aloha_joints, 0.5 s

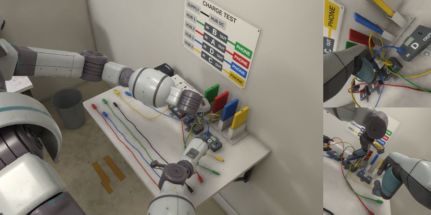R joints 25 64 -48 121 -27 -34 86, 605 -248 899, 56 15 -82, 79 20 57, 10, tips 24 37 134, 26 80 135, 9 54 93. L joints 69 10 -78 80 16 -96 53, 734 -45 857, -6 47 -88, -100 1 7, 0, tips 24 -43 153, 25 -71 154, 9 -54 83. Torso joints 543. Base. Camera 73 -696 1882, 41 55 -73, 80 -60 0
[1.207, 0.180, -1.356, 1.392, 0.271, -1.670, 0.931, 0.00, 0.024, -0.043, 0.153, 0.025, -0.071, 0.154, 0.009, -0.054, 0.083, 0.436, 1.117, -0.839, 2.113, -0.464, -0.601, 1.506, 0.08, 0.024, 0.037, 0.134, 0.026, 0.080, 0.135, 0.009, 0.054, 0.093, 0.543, 0.000, 0.000, 0.000]

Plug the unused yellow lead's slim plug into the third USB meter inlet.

[1.210, 0.188, -1.370, 1.394, 0.283, -1.658, 0.944, 0.00, 0.027, -0.058, 0.149, 0.027, -0.056, 0.149, 0.009, -0.054, 0.083, 0.438, 1.117, -0.839, 2.113, -0.463, -0.600, 1.505, 0.08, 0.024, 0.036, 0.134, 0.026, 0.080, 0.135, 0.009, 0.054, 0.093, 0.543, 0.000, 0.000, 0.000]
